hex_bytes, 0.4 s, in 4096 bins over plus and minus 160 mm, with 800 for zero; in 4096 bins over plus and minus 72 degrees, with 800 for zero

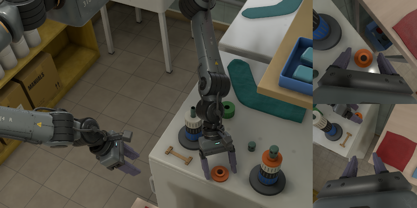R -155 986 637, 53 85 5, 9 0 -100, 46. L 104 1113 673, 12 83 -54, -98 0 -22, 78. Base. Camera 1991, -7 75 66, 100 9 0

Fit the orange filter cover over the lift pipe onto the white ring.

8008008008008008008417E17FD84F800800800734800800800
